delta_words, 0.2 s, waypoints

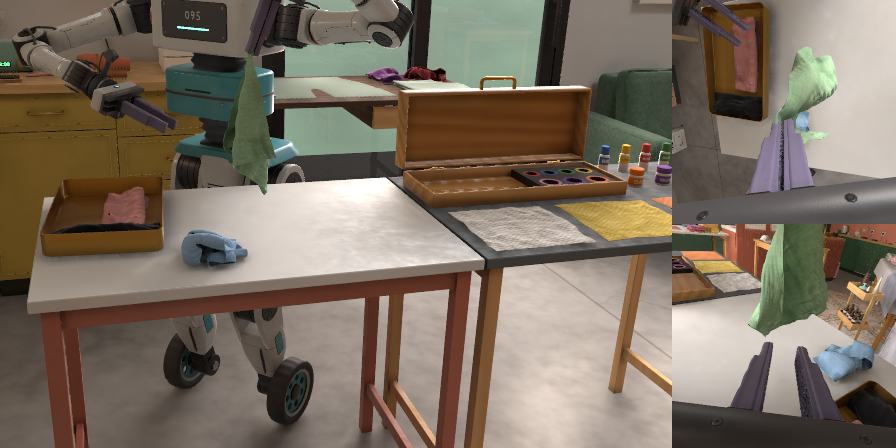R -375 412 1738, 87 34 -37, -40 0 -92, 28. L -166 221 1640, -34 94 -7, 87 34 37, 2. Base. Camera 618, 1 35 94, 100 -3 0

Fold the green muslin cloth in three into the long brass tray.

R right 0 tipleft 1 L left 3 tipaway 5 ccw 15 tipleft 1 close 2 B500500500
